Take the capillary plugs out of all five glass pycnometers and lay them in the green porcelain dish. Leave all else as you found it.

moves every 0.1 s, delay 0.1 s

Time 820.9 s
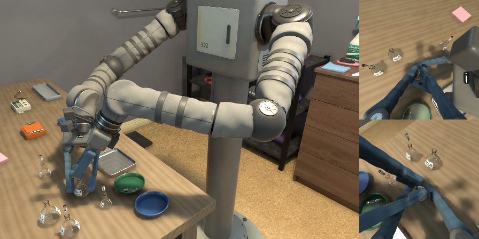C527 R433634403504577437400500494038e432584528 L431620405445583495491500600005e549574395

L500477500
L500477500
L500485500
hold
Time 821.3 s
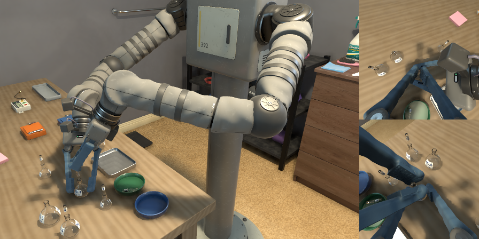C527 R433634403504578437400500494037e432584528 L431613405444583495491500600005e549571394

hold
hold
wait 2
R499494504 L508500500501500494500
R499486509 L517500501501499487500
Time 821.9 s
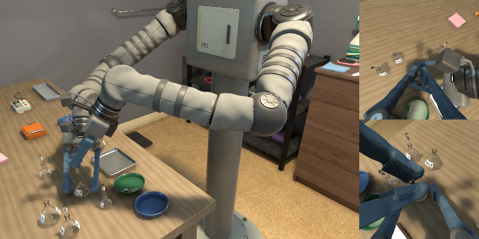C527 R433634403504578437400500494057e432584528 L431611405445583495491500600005e548570394

R498474516 L530499503502499481500
R499465521 L541500505502499479500
R499460522 L551503507503499477500
R499460521 L555508508503499476500e502481493
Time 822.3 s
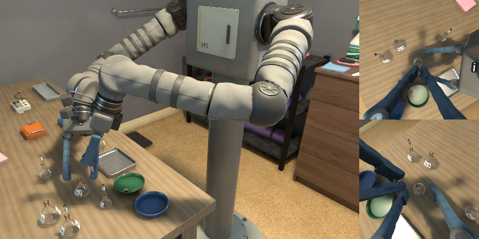C527 R432625409503578437400500495057e429581532 L442611407463593496490500600005e547563392

R499468517 L552517508503499475500
R499477512 L545527508503499475500
R500487506 L534533505502499475500
L523536504502500476500
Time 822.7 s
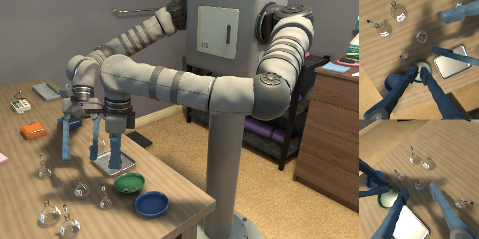C527 R432614415503578437400500495057e424575538 L459618409490600500489499599005e547558390

L513532503502500477500
L507528503502499479500
L504521501502499482500
R500500499 L502514501501499486510
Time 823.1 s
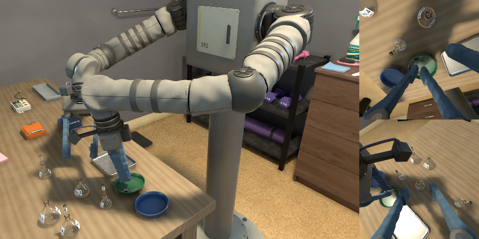C527 R432613415504578437400500495057e423575538 L464630410520598503488499599005e533556398

L501508500
hold
hold
hold
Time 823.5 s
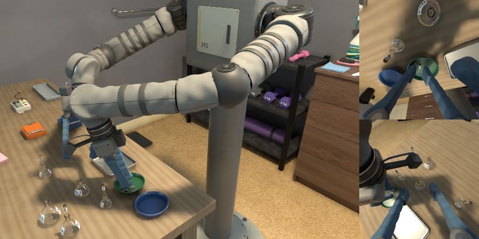C527 R432613415504578437400500494057e424575538 L464632410527596504487500599016e528556401

hold
hold
R503501498499500500500 L500492500499499507500
R506501496499500500496 L499481499498499515500
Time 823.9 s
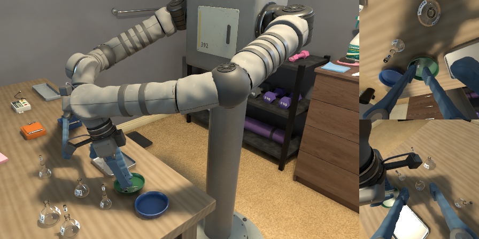C527 R432613415504578437400500494057e424575538 L464632410527596503487500599016e528556401

R513501491498501500500 L499466497497498521500
R517502487498501500493 L498455494496498523505e546497471
R523504484497501500500 L494448488496498523500
R527504482497502500496 L491448481496498523508
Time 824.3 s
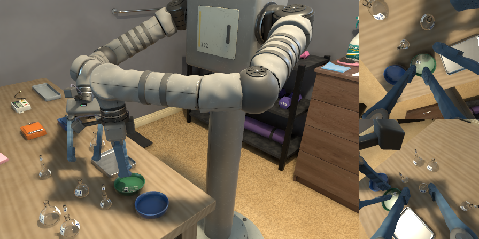C527 R436614411503576436400500495050e425576536 L463620409503600499485501599016e541555392

R528504482497502500500 L487456475497498523500
R526502483497502500500 L486468472497498523500
R523502486497501500500 L484485473497498523500
R521502489497501500500 L484500476496497523500
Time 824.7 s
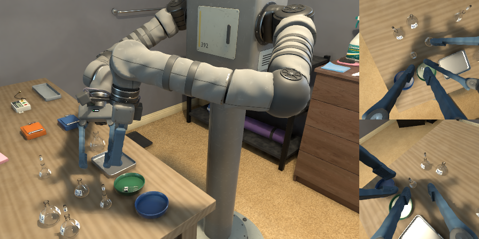C527 R446615405502574432400500497047e429580530 L458605399472596494482501598024e557555385

R518502492497501500500 L485515481496498523500
R514501494 L487521486496498522503
L491517492498499516503
R504500498 L495509497499499509503
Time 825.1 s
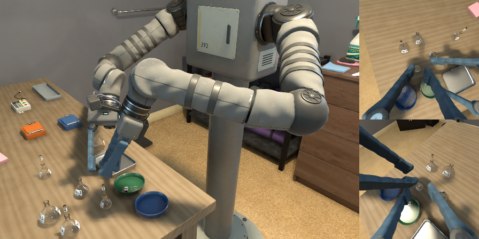C527 R452616402501572431400500498047e431582528 L454610394449586489480500598027e568567386

hold
L500501500
hold
hold
hold
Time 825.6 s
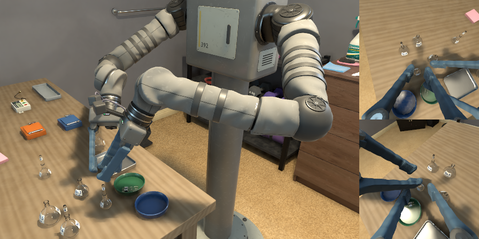C527 R452616402501572431400500498047e432582528 L453611394447584489479500598027e569569386

hold
R500507496 L499504500
R500515491 L498510500
R501527484 L496517499
R501535479 L496522499
R501537478 L496522499
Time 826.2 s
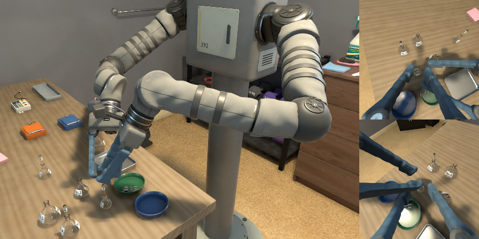C527 R452622399502572431400500498047e435585524 L452615394447584489479500598027e569571388

R500533480 L496521499
R500525485 L496515499
R500518490 L498511500
R501509494 L499506500
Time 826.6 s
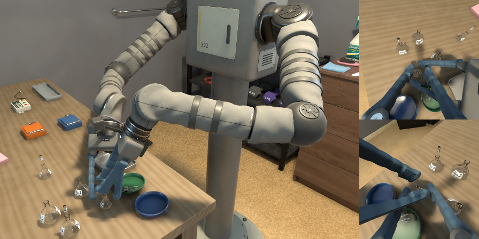C527 R452633392502572431400500498047e440589520 L451622393447584489479500598027e568574389

R500504498
hold
R500500500500500500475 L500500500500500500473
hold
hold
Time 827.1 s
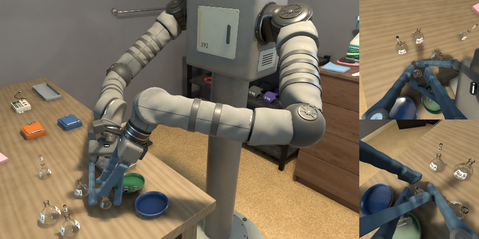C527 R452634391501572431400500498047e441589519 L451623393447584489479500598027e568574389

R500500500
hold
hold
hold
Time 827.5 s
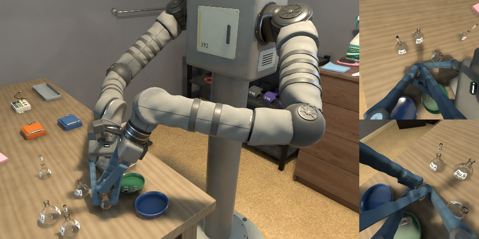C527 R452634391501572431400500498027e441589519 L451623393447584489479500598005e568574389

hold
R500500500500500500492 L500497500
L500494500
L500488500
R500502500500500500520 L500483500
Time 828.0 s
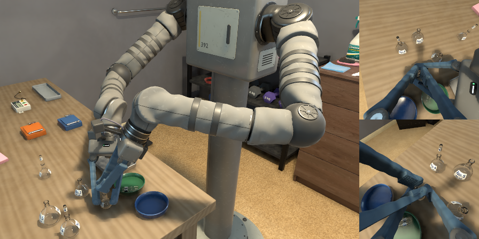C527 R452634391501572430400500498026e441589519 L451622393447584489479500598005e568574389

L500478500
R500502500 L500478500
L500484500
hold
